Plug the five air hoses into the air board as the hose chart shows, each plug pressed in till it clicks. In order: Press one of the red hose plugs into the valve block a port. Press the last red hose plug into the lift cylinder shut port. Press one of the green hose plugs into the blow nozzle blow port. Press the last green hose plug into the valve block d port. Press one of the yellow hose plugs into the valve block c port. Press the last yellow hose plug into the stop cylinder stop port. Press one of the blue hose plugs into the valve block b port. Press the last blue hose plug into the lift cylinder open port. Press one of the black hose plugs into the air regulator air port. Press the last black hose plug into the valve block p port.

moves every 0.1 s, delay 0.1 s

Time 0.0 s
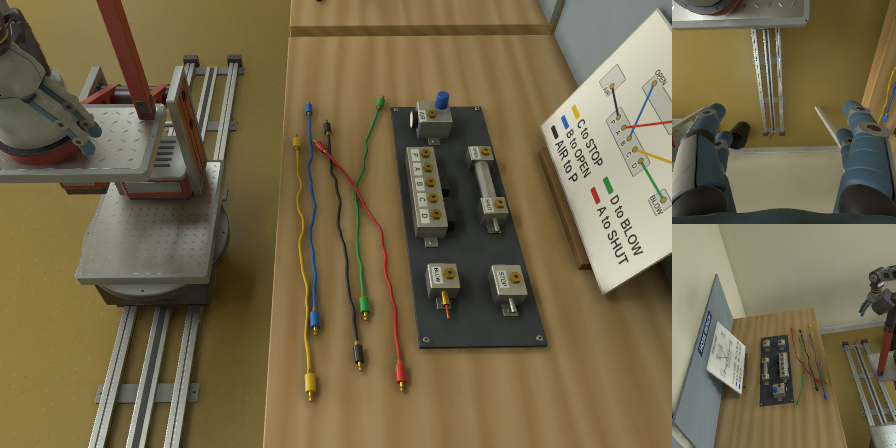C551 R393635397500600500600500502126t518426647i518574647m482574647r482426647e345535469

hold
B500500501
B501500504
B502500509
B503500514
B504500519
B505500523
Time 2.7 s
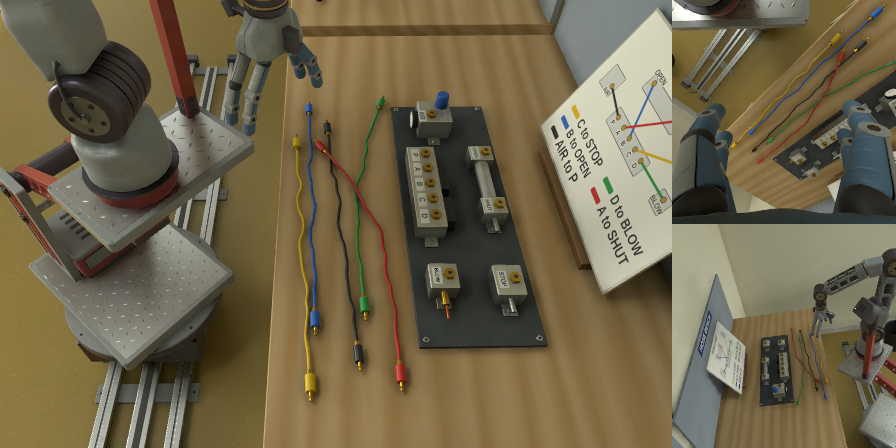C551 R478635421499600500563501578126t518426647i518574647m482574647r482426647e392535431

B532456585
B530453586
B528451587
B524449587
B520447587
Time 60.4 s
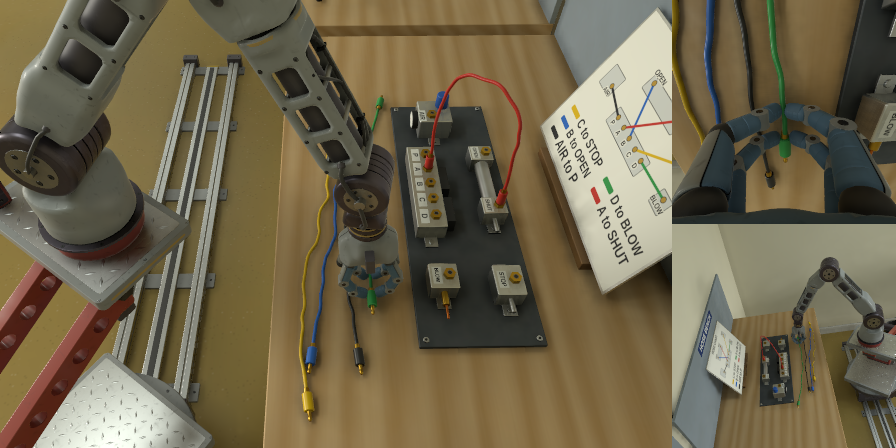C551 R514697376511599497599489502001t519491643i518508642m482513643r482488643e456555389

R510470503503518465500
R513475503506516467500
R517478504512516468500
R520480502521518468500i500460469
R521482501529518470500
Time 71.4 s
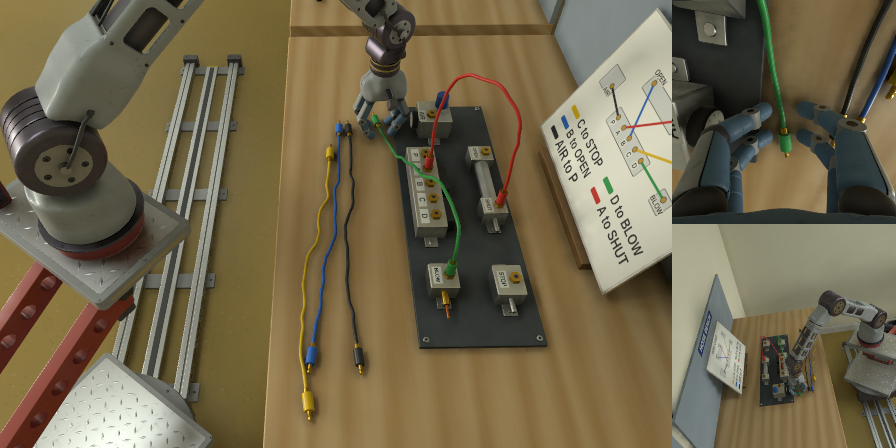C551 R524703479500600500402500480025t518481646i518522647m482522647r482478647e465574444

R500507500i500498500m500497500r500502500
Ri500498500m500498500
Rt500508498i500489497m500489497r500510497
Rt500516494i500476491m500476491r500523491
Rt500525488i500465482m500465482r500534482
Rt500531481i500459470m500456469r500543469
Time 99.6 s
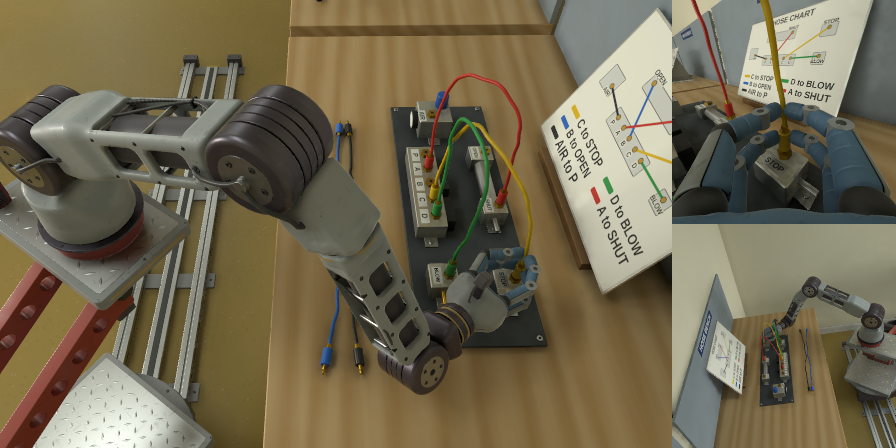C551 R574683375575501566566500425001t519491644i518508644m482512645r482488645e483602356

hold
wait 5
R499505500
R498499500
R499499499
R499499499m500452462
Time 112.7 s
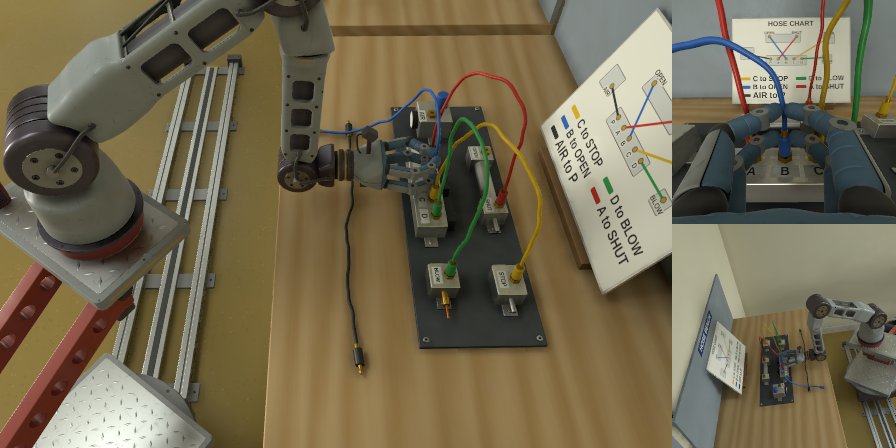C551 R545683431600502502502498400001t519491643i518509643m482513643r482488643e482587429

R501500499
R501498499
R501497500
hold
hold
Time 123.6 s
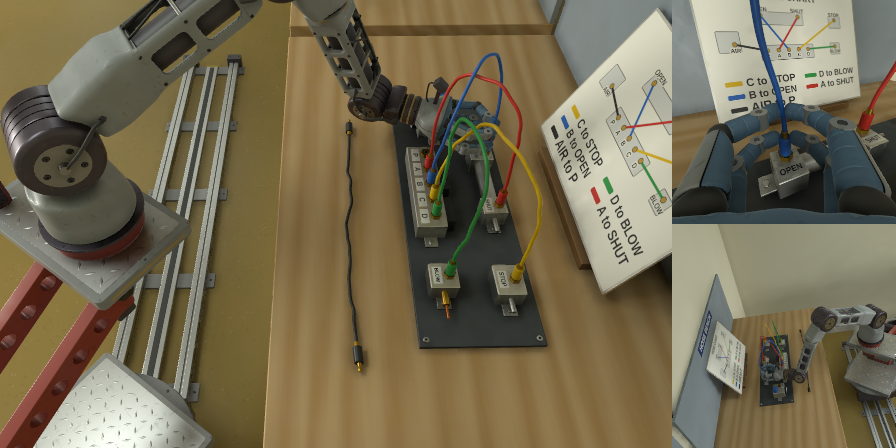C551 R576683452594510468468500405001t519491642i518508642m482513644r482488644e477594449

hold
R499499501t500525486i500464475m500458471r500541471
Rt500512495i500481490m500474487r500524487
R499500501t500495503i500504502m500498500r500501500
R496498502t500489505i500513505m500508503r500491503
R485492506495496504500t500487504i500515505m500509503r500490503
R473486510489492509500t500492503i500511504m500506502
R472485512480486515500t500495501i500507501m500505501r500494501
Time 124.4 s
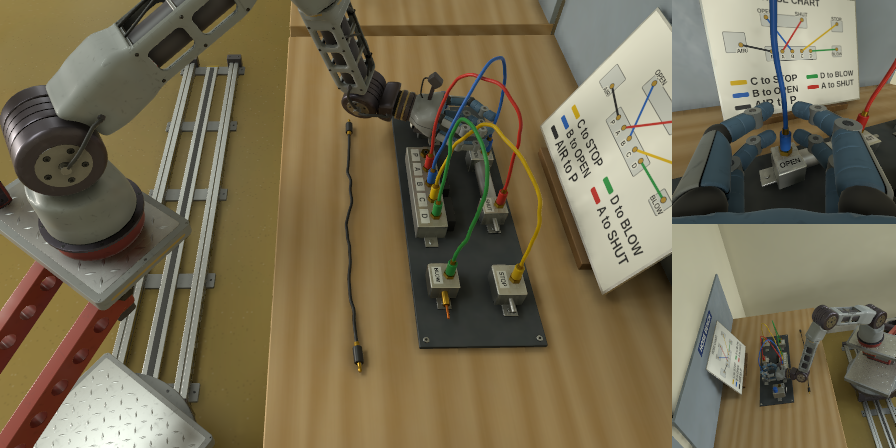C551 R571680454595512471472494404024t519480647i518519647m482520647r482480646e475591450

R477487513471481519500t500498500i500503500m500502500r500497500
R480488511467479518500
R482490511466477516500i500500499
R482490510465476514500
R481490509466475512500
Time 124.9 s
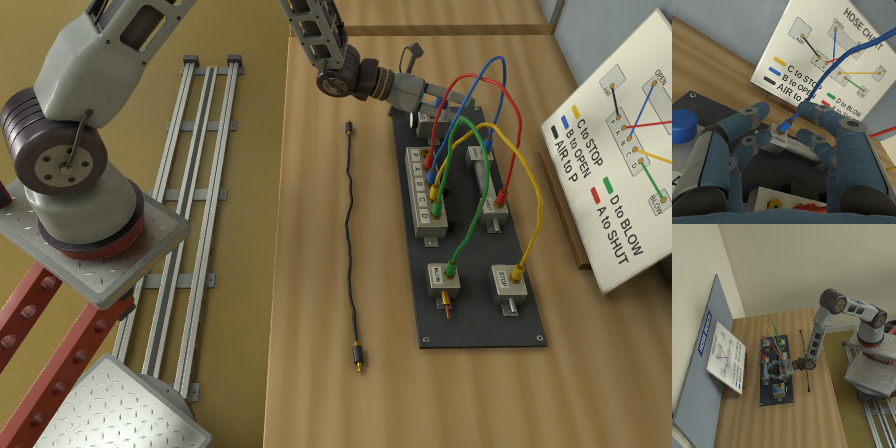C551 R559674461594532494516440422030t519477647i518523647m482523647r482476647e464572443

R481490509466474511500r500501500
R481490508466473509500
R480490507466471507500
R480491506467470505500
R479492506468470504500
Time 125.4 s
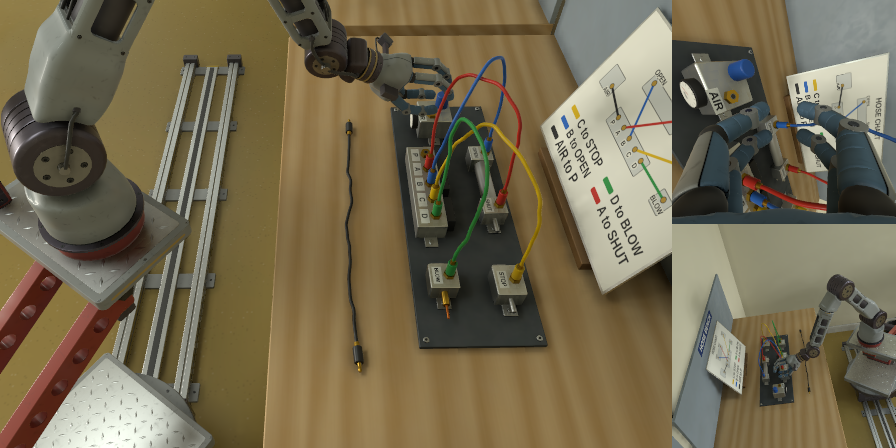C551 R548669466585551514552415490030t519477647i518523646m482523647r482477647e453558434

R479493505468470503500
R478494504468469501500
R478496504469468501500
R476498504470467502500
R474499504471467503500
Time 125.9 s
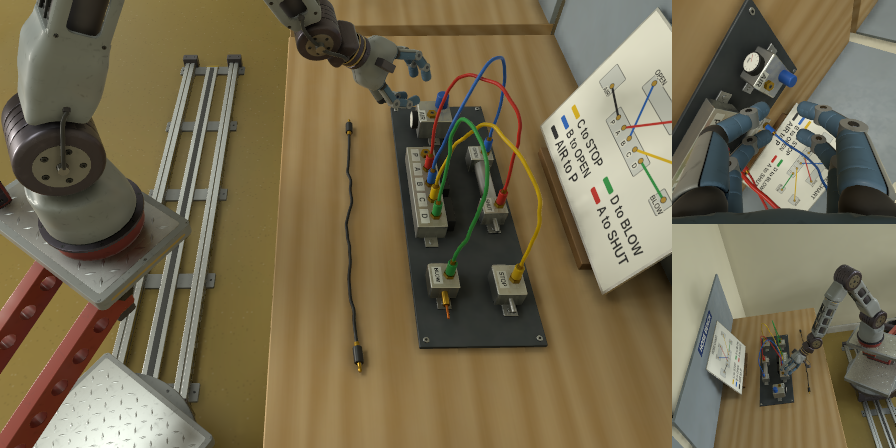C551 R536667469571566525537434566030t519477647i518523646m482523647r482477647e443550428

R470503506473466506500
R468507508475466509500
R472510506478468509500
R476512506482471509500
R480513506484470509500
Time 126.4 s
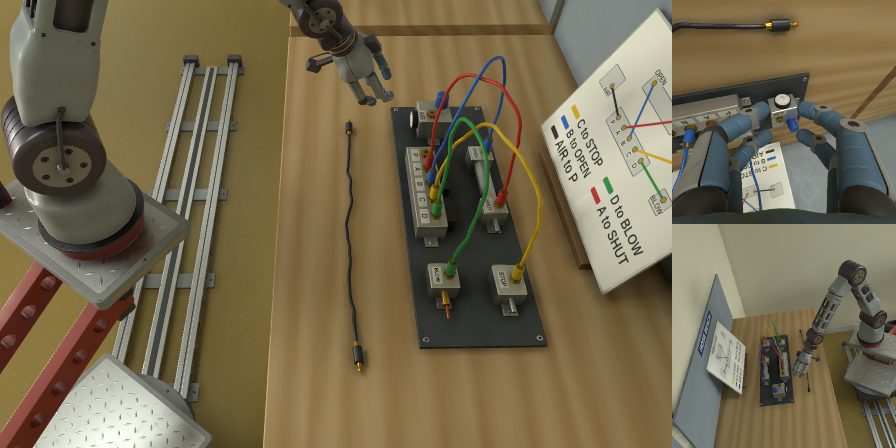C551 R519671472544586526490476596030t519477647i518523646m482523647r482477647e437546425

R483514504483466507500
R487513502483462504500
R490512501484461503500
R492512501485461503500
R494512502485461503500
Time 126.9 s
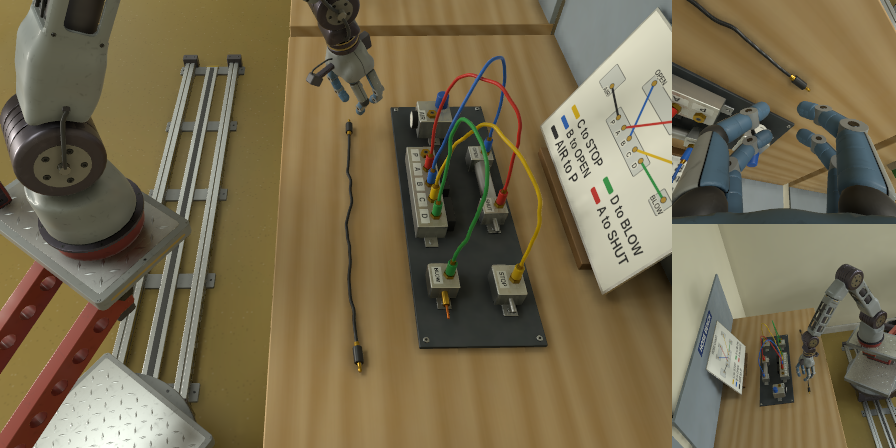C551 R511678473519596519432499573030t519477647i518523646m482523647r482477647e441549428

R496513503486461503500
R496515503487461504500
R496519503489466505500
R497524504491475506500
R498522503494485505500
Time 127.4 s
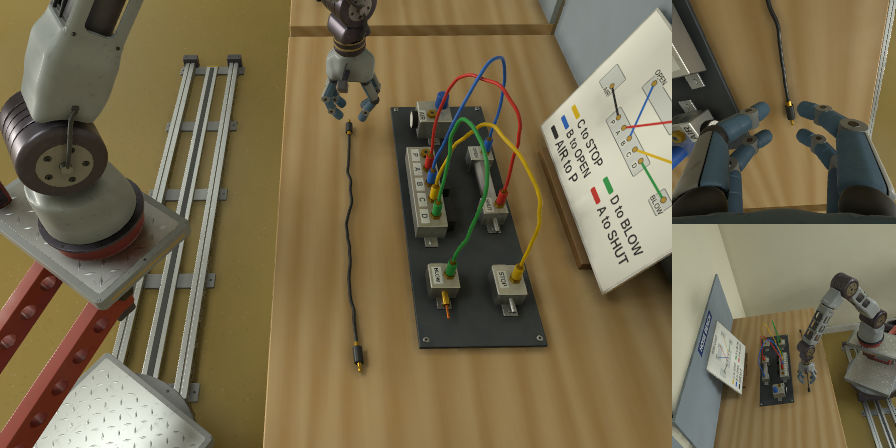C551 R508687474503600503401503512030t519477647i518523646m482523647r482477647e448556436

R499511501497493502500
R500502500
hold
hold
hold
R499510497500499500500
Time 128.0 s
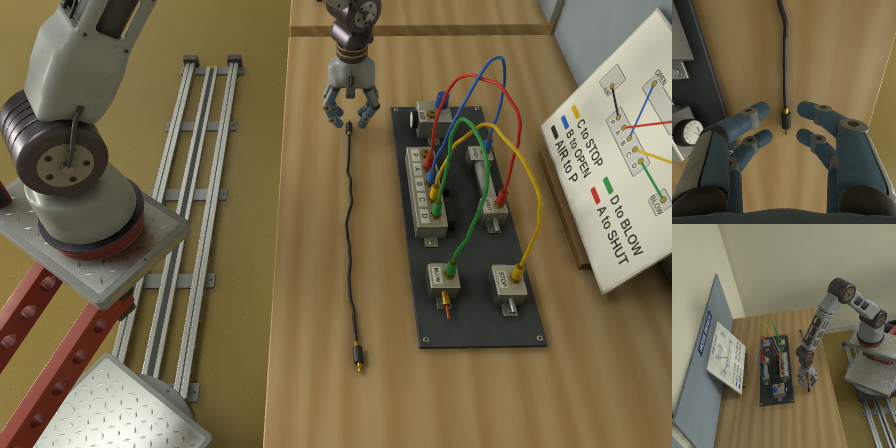C551 R507691475500600499400500502030t519477647i518523646m482523647r482477647e453560439

R498521495500498500500
R498525495
R499522497t500502500i500499501m500499500r500501500
R500518498
R500513499t500503499i500499500m500497499r500502500
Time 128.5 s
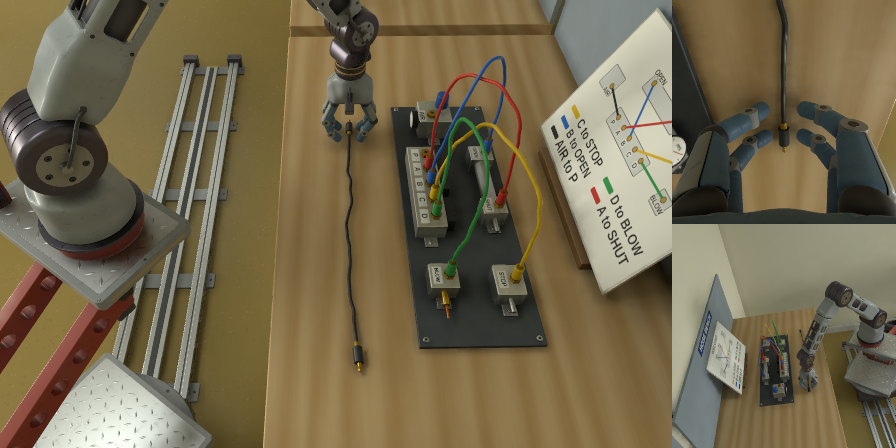C551 R506701473500600499400500501030t519477647i518523646m482523647r482477647e457564441

R499508500500499500500t500503499i500497499m500496499r500503499
R500507500i500498500m500498500r500502500
Rt499500500i500499500m500499500r500501500
Rt500512496i500482494m500482494r500518494
Rt500524489i500465483m500466483r500535483
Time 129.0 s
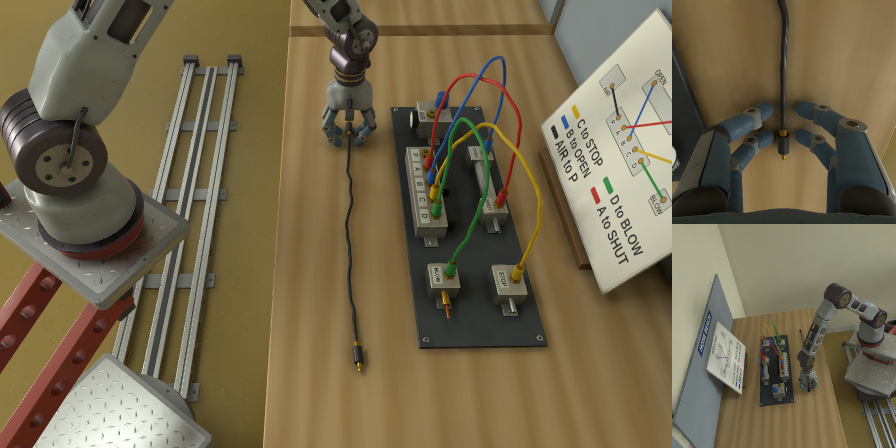C551 R506703473500600500400500500025t519481646i518522646m482521646r482479646e458565442

R500506500t500533481i500454470m500455470r500546470
Rt500529482i500461471m500456468r500544468
Rt500529481i500460470m500456468r500544468
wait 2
R501485500500498497500
R503467501498495494500
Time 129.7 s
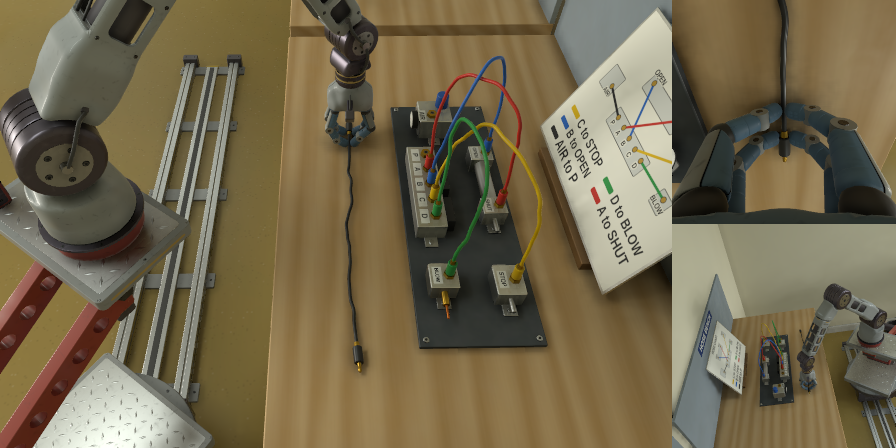C551 R507704473500600500400500500002t519491643i518509642m482512643r482488643e458566442

R508457503488485491500t500529481i500460469m500456467r500544467
R513460505478476489500
R518463506472474486500
R521468506470475483500
R523473507469476480500
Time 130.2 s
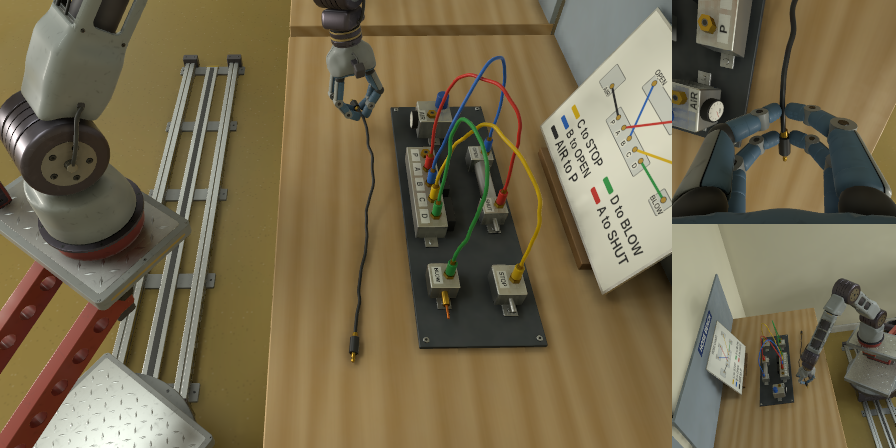C551 R513684474521595477406513467002t519491643i518509642m482512643r482488643e447559445

R524477507469478479500
R526482508470479477500
R527484507471479476500
R527487506472478475500
R528489504473478474500
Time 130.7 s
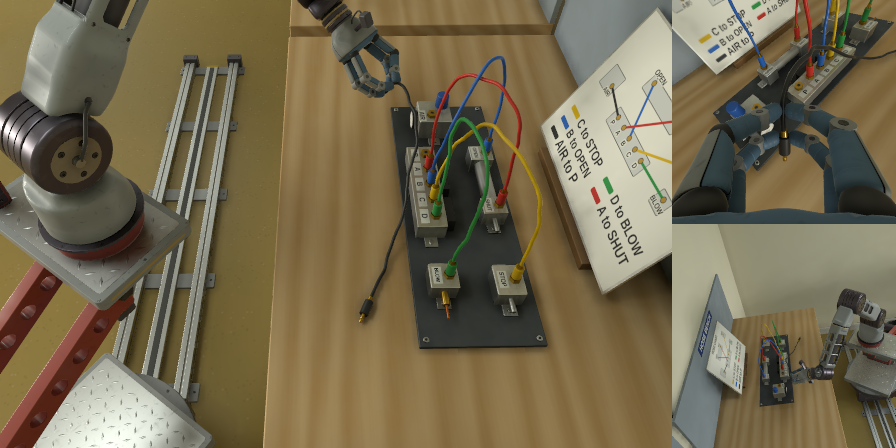C551 R527671476567556452435513425002t519491643i518509642m482512643r482488643e444566459

R529493502477477474500
R531497501481477476500
R530504499488483482500
R527509497494490488500
R517507497497495493500
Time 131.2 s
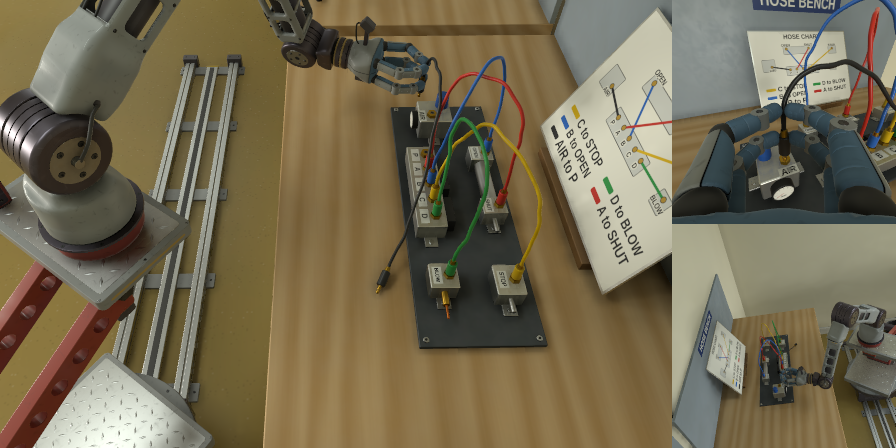C551 R544667478596505472472501404002t519491643i518509642m482512643r482488643e454579465

hold
hold
R500500499
hold
hold
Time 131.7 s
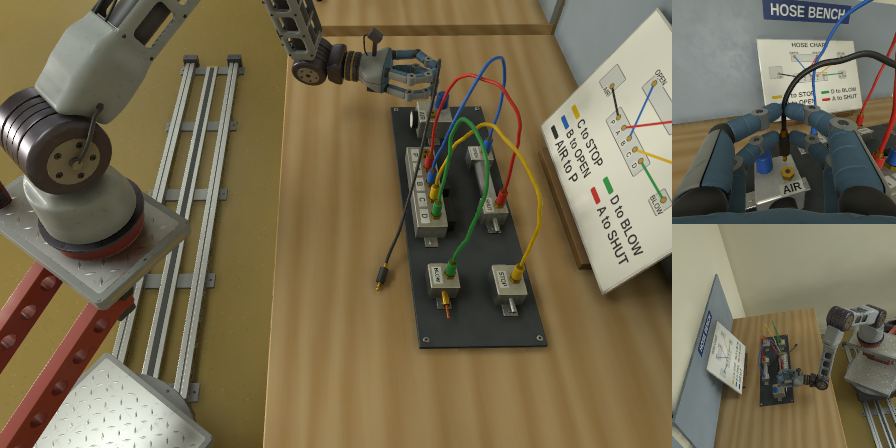C551 R548669478597499476476500403002t519491643i518509642m482512643r482488643e459584464

hold
hold
hold
R500508498500500502500
R500516497501500503500
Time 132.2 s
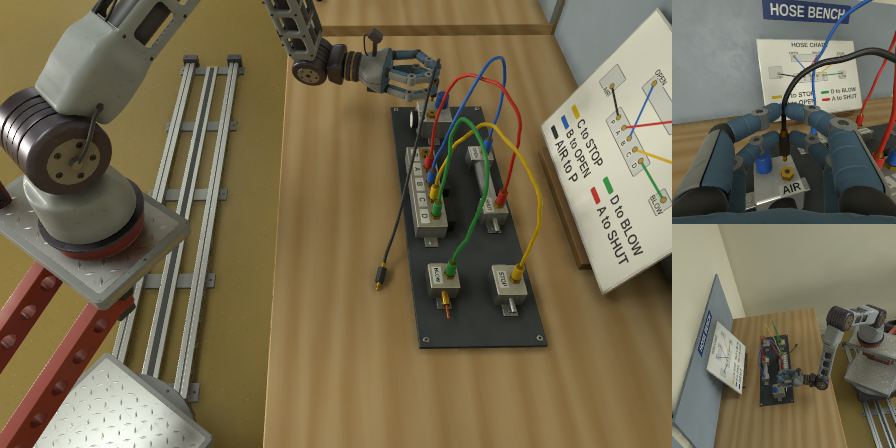C551 R549669478597499476476500403002t519491643i518509642m482512643r482488643e459584464

R502516498
R504511499
R504508499
R502507499
R501508500
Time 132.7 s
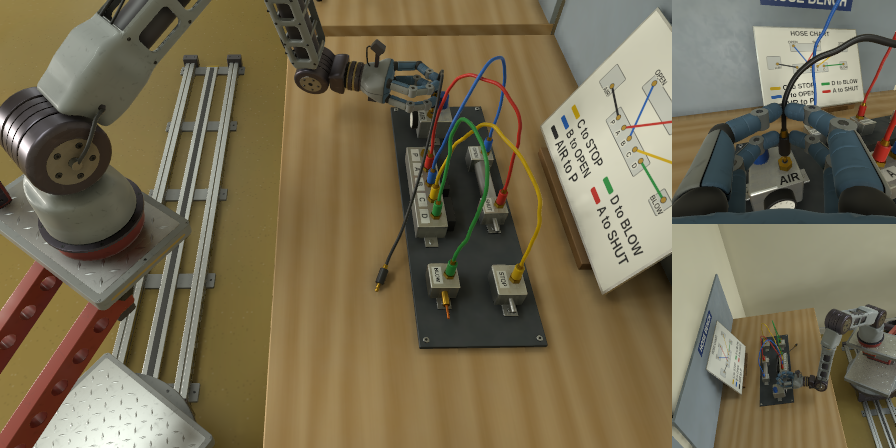C551 R550675476597501476476500403002t519491643i518509642m482512643r482488643e461588465

R500507500
R500506500
R500506500
hold
hold
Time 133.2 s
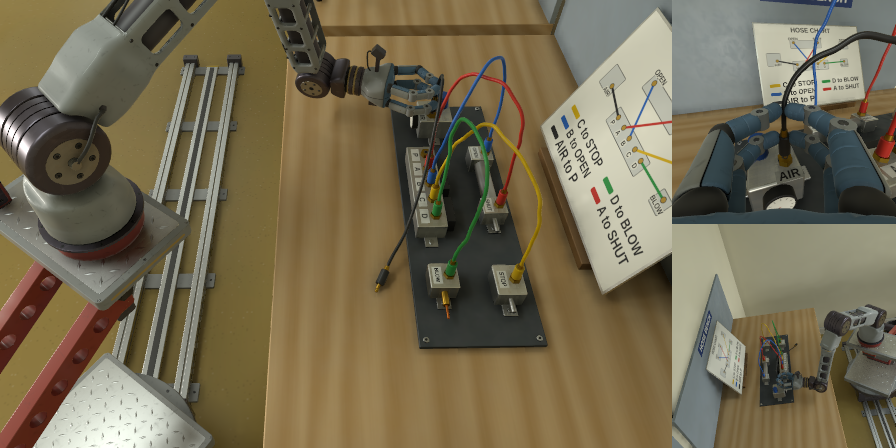C551 R550678476597501476476500403002t519491643i518509642m482512643r482488643e462590466

R501501500
R502500500
R502501500
R501504500
R501508500
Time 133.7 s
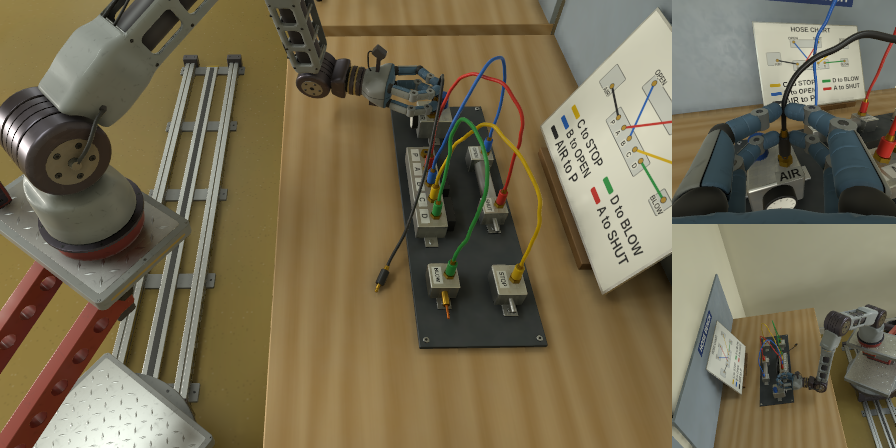C551 R550678476597501476476500403002t519491643i518509642m482512643r482488643e462590466

R501512499
R500515499
R500518500
R500519500
R500519499499500502500r500544467
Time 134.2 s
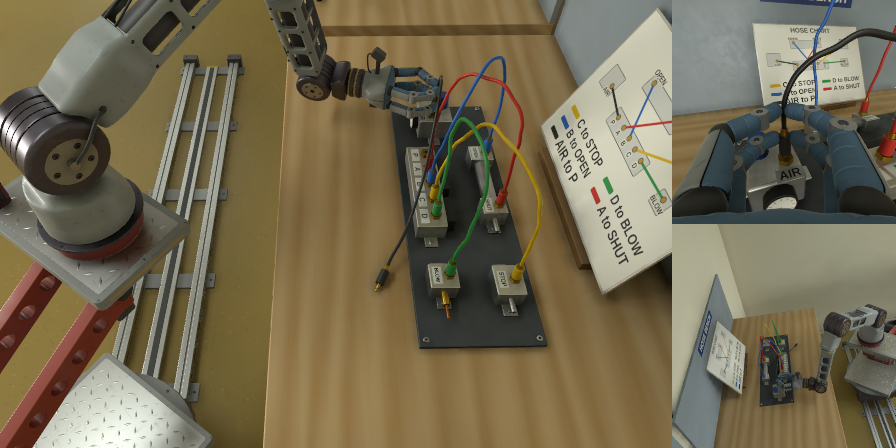C551 R550679476597500476476501403002t519491643i518509642m482512643r482488643e463592466

hold
R502514499
hold
hold
hold
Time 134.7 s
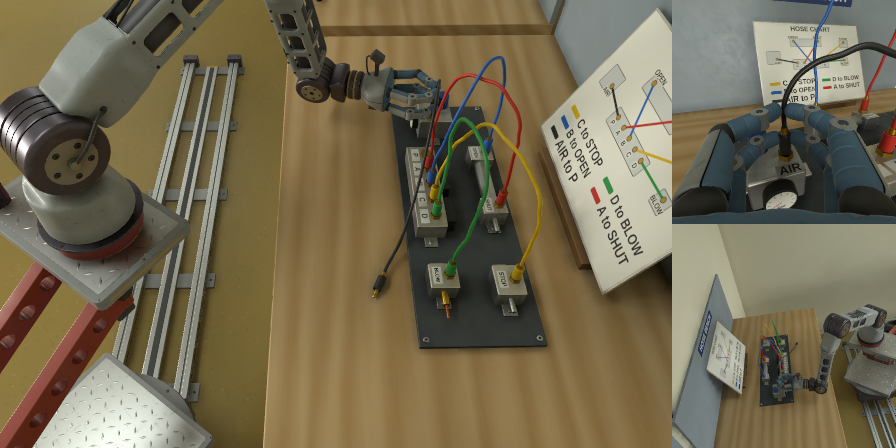C551 R550680477597500476476500403002t519491643i518509642m482513643r482488643e463593467

hold
R502513499
R502509499
R502504498
R502501498
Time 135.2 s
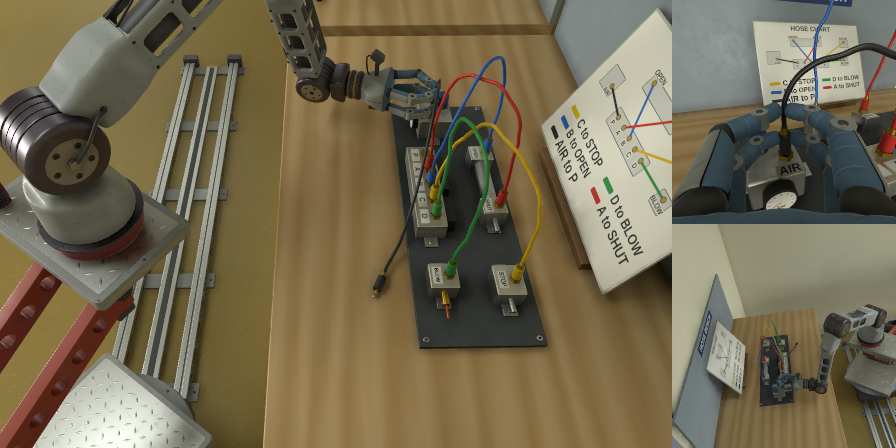C551 R550680477597500476476500403002t519491643i518509642m482513643r482488643e463592467

R502499499
R502498499
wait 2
R501500500t500527483i500463473m500459471r500541471
R499500501t500513494i500479490m500475488r500525488
Rt500496502i500502502m500498501r500501501
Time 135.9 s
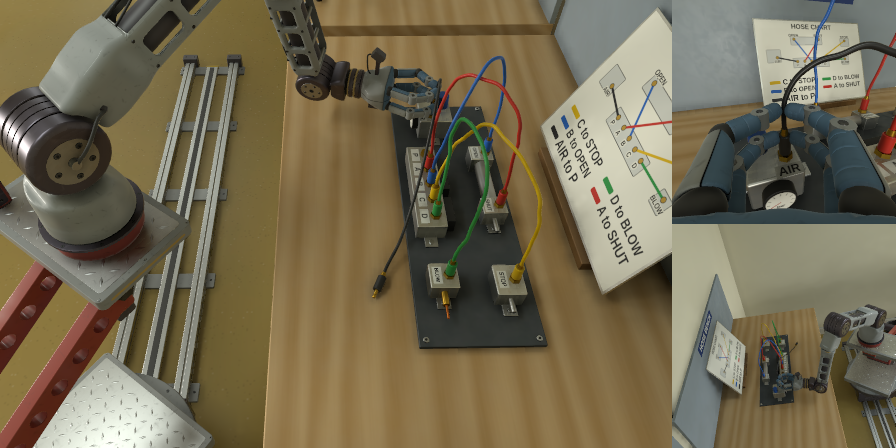C551 R550680477597502476476500403002t519491643i518509642m482512643r482488643e463591466

R497499500t500490504i500511504m500507503r500492503
R486494497501500502500t500489503i500514504m500508502r500491502
R475486491504501503500t500493502m500507502r500494502
R472480479516509503500t500495500i500507501m500506501r500494501
R475479467527517502500t500497500
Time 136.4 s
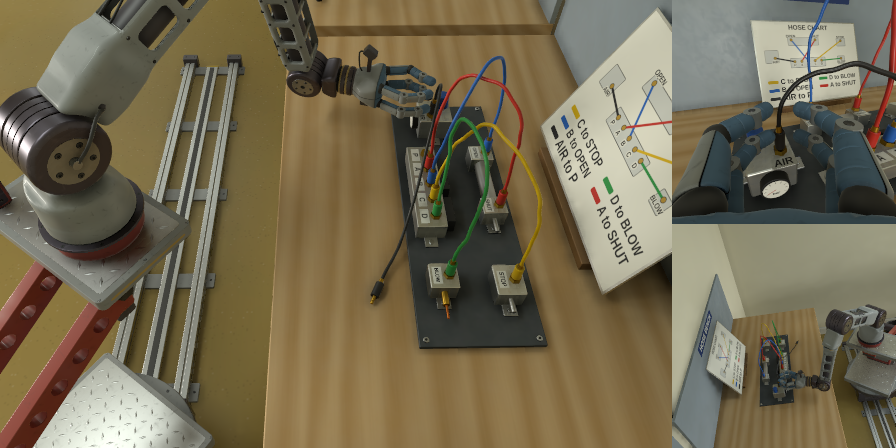C551 R544677475597504476476502403023t519480647i518520646m482519646r482480646e459586466

R480480462533522500500r500498500
R485482462535525498500
R489484463535527496500
R491486464535527494500
R491489465534527493500
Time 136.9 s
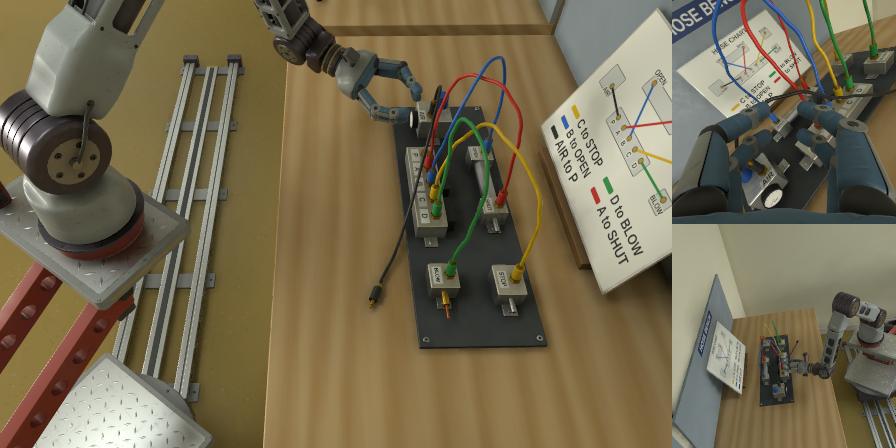C551 R533667455582526449444552436029t519477647i518523647m482523647r482477647e450568456

R491490465532528492500
R492492466531529492500
R492494467530530491500
R491496469528530490500
R491499469527531490500
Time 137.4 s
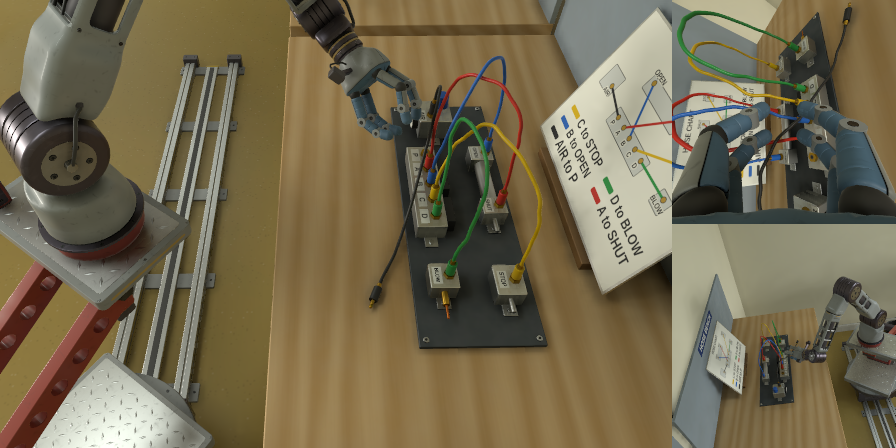C551 R528663436556551435440580511030t519477647i518523647m482523647r482477647e446556441

R492501470527532490500
R493503471526533490500
R494505472524533490500
R494507472522534490500
R495508473521535490500
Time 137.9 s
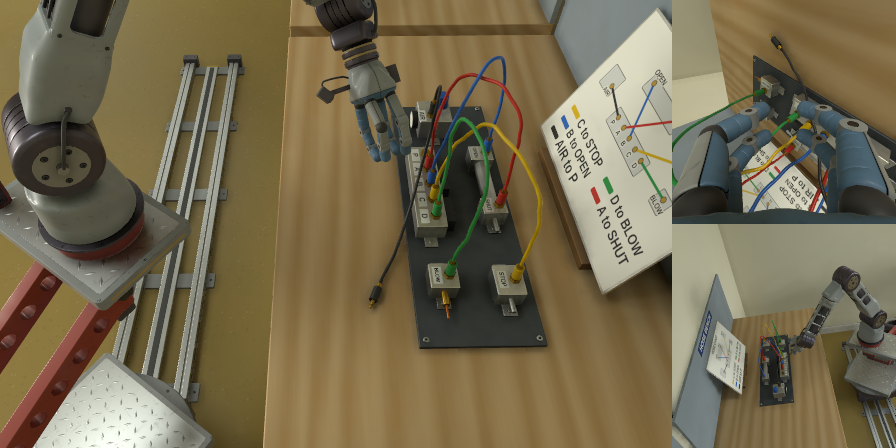C551 R522665420530574440483566573030t519477647i518523647m482523647r482477647e445551427

R496509474521536490500
R497510475519537491500
R497511475518537491500
R498513475517537491500
R498513475516538491500
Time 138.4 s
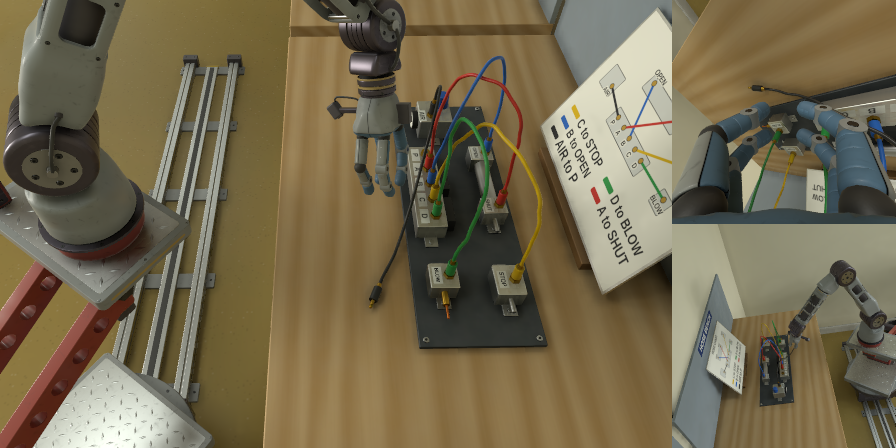C551 R520671406510590458550532581030t519477647i518523647m482523647r482477647e447549415

R500514475515539492500
R500513474515539493500
R500514474514539493500
R500516474513540493500
R501519474512540495500
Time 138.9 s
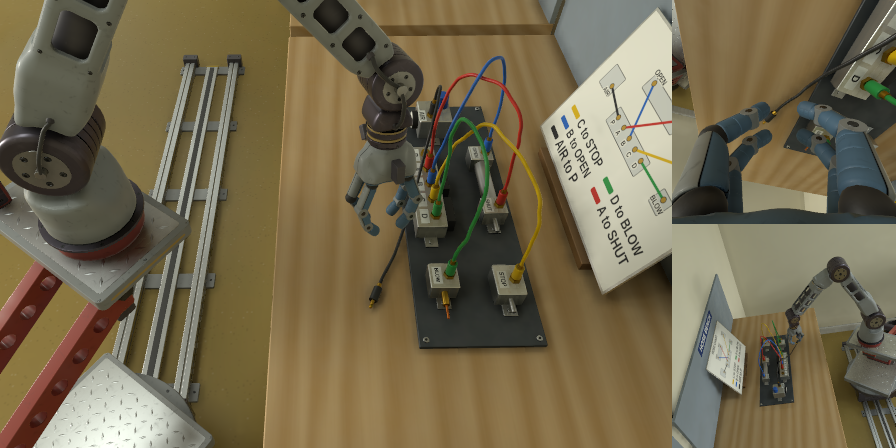C551 R519678393502598482596504529030t519477647i518523647m482523647r482477647e450550403

R501521474511538496500
R501526479508530499500
R500527485505520501500
R500518493502509501500
hold
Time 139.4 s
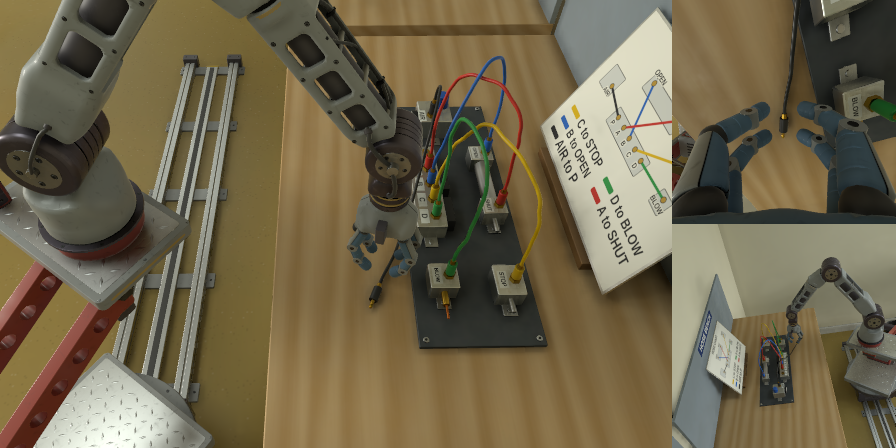C551 R519691382500600498595499468030t519477647i518523647m482523647r482477647e458556392

R500500500
hold
R500500500500500500500
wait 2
R501509500500502500500
R501519499501504500500
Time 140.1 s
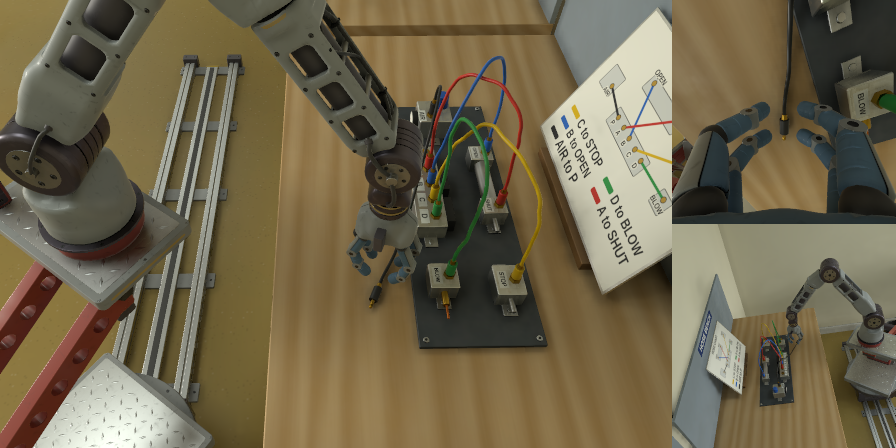C551 R519692381500600499594499466030t519477647i518523647m482523647r482477647e459557391

R501523499501504500500
R500520499i500499500m500498499r500502499
R500516500t500501500
R500511500t500502500i500498500m500497500r500503500
R500507500t500503499i500496499m500496499r500504499
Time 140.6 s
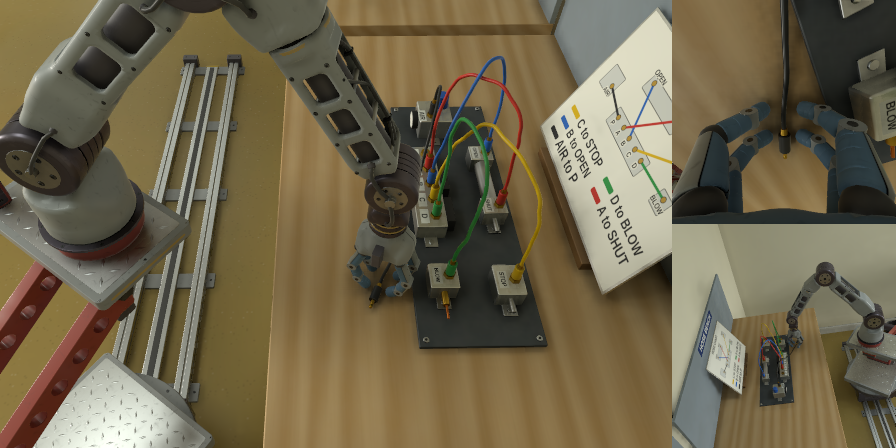C551 R520703381500600500592500462028t519478647i518522647m482522646r482478646e465562390

R500505500t500513496i500482494m500482494r500518494
Rt500527487i500462480m500463480r500538480
Rt500537478i500452465m500453465r500548465
Rt500529481i500461470m500455466r500545466
R500502500r500544467
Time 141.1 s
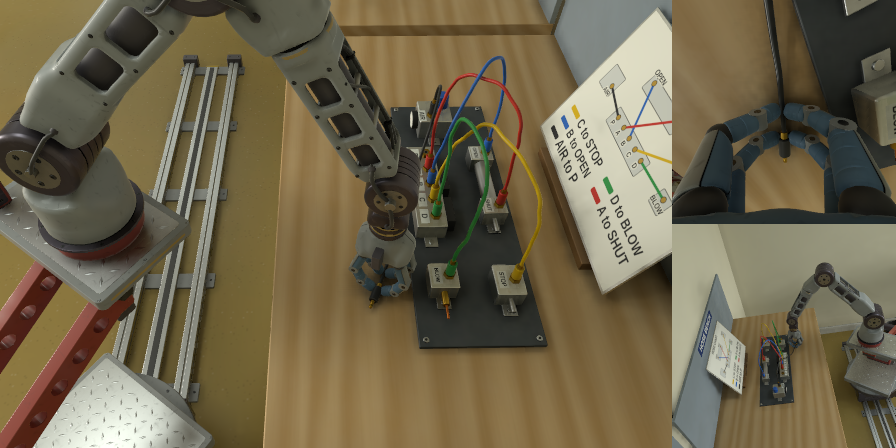C551 R520704381500600500592500462002t519490642i518508642m482512643r482488643e466563390

Rt500528482m500456467
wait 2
R500486502500502496500
R500470505501505492500
R502461510503514485500r500544467
R505463518505522479500
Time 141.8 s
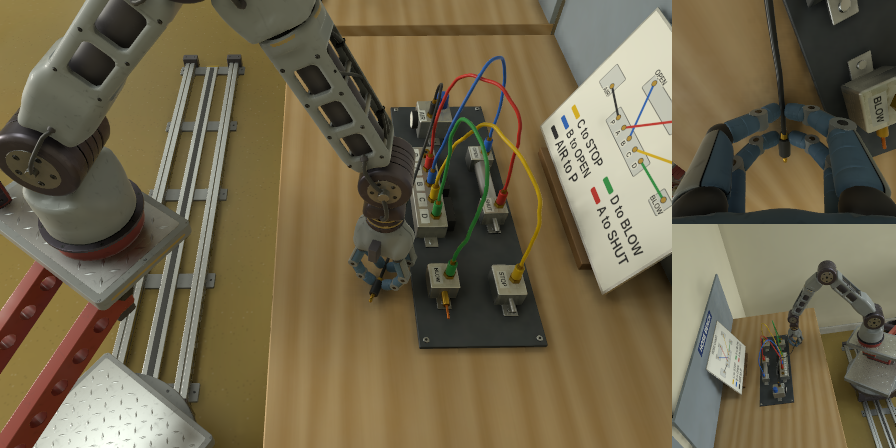C551 R520698382506600500591494458002t519490642i518508642m482512643r482488643e461559391

R507464530504522473500
R509469540503518471500
R509474546506516471500
R511479549509515471500
R512484553512519472500
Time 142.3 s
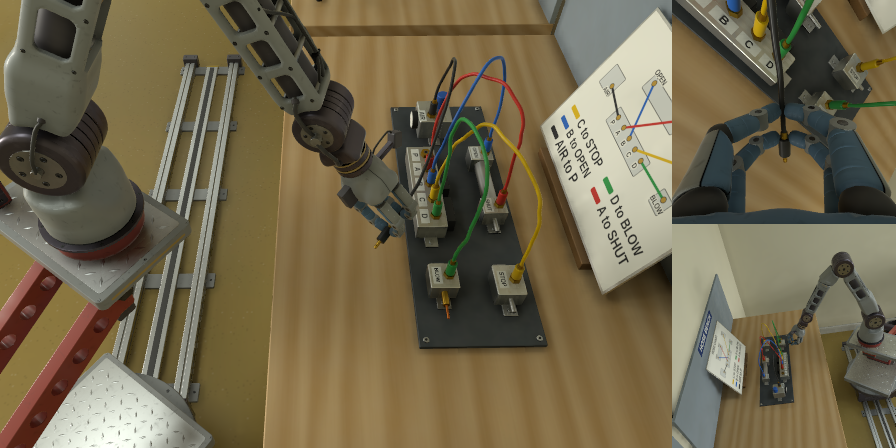C551 R525680399551586498559463428002t519490642i518508642m482512643r482488643e443546401

R512488550515523474500
R512490550515525473500
R512490551514525471500
R512492552512523470500
R512494551510522468500
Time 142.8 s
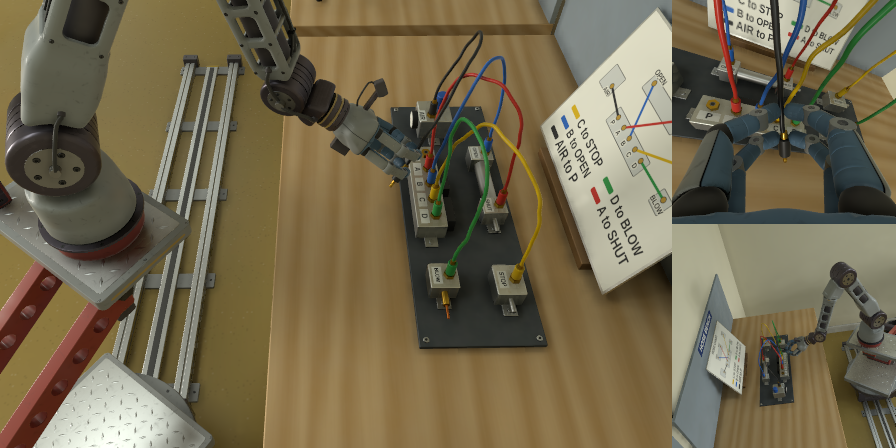C551 R533672426584552485503468405002t519490642i518508642m482512643r482488643e448551423

R513497549509522467500
R514501545508521468500
R516507533507516475500
R518512520505510484500
R513508509502505492500
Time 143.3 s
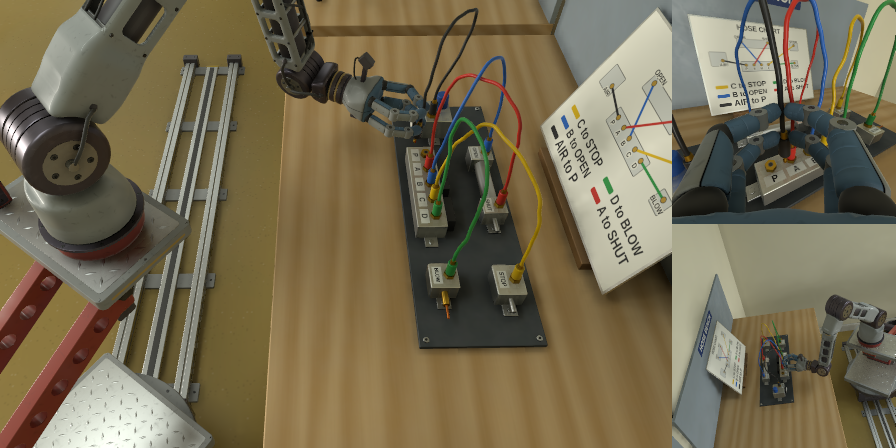C551 R540670449589507456456496410002t519490642i518508642m482512643r482488643e459576456

R505504504500502497500
R501500500
hold
hold
hold
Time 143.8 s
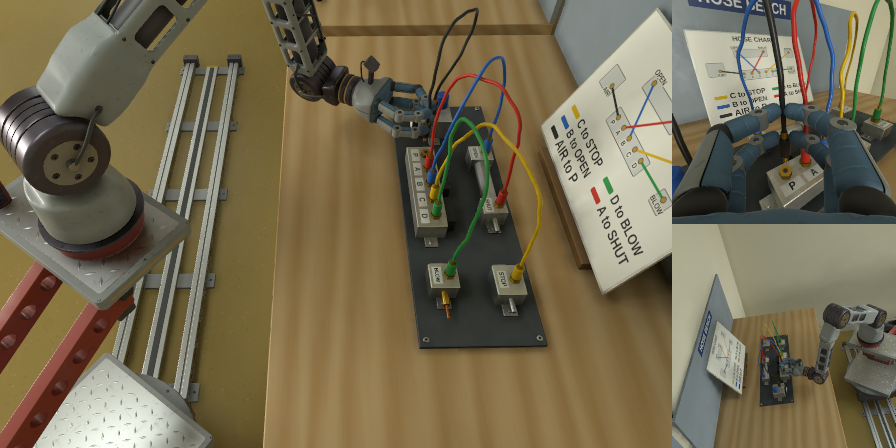C551 R543672451587501451451501413002t519490642i518508642m482512643r482488643e462583459

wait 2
R501508500
R502515499501500501500
R503515499
R503510498
R503509499
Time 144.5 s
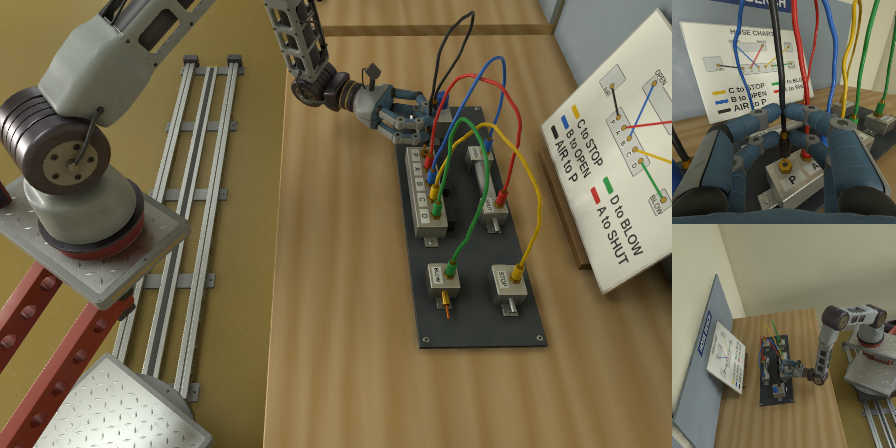C551 R544676451587502451451501413002t519490642i518508642m482512643r482488643e464586460

R503507499
R502508499
R500507499
R500506500
R500506500
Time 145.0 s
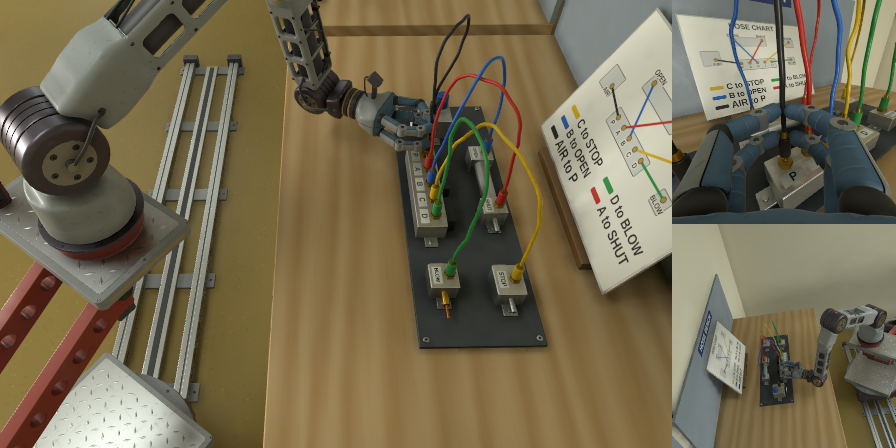C551 R545680450587502451451501413002t519490642i518508642m482512643r482488643e466589461

hold
hold
R501501500
R502500499
R502501499
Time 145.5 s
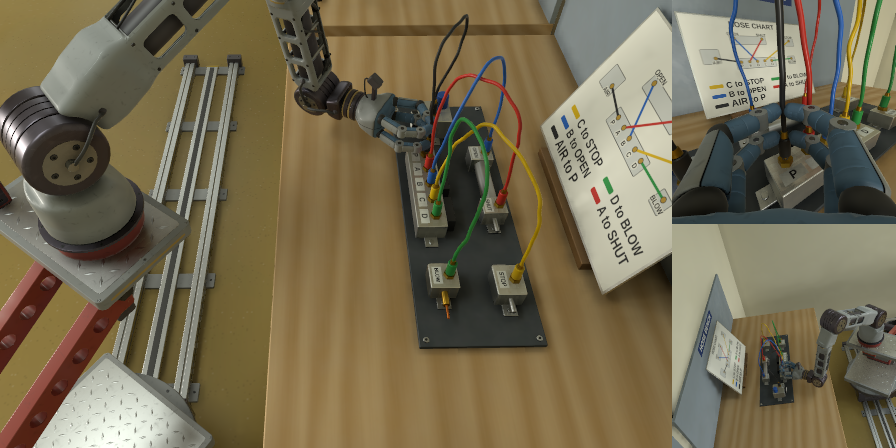C551 R545681450587502451451501413002t519490642i518508642m482512643r482488643e467590461

R501504499
R501508500
R501512500
R500515499
R500517499
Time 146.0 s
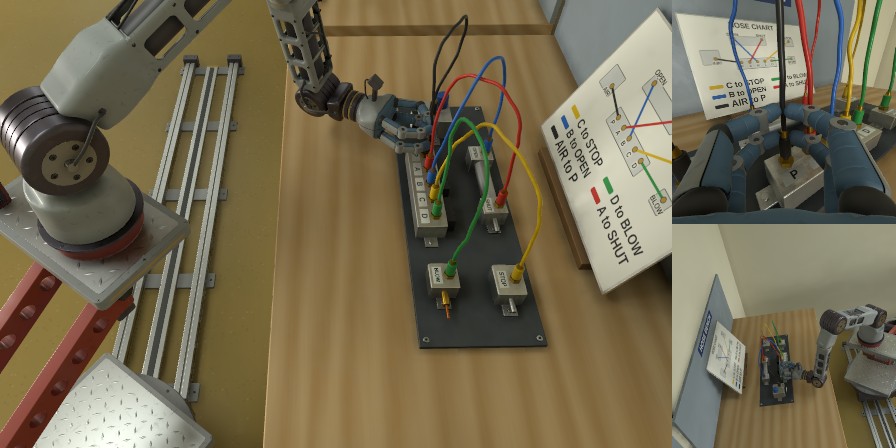C551 R545681450587501451451502413002t519490642i518508642m482512643r482488643e467591461

R500518499
R500519499
hold
hold
R502508498
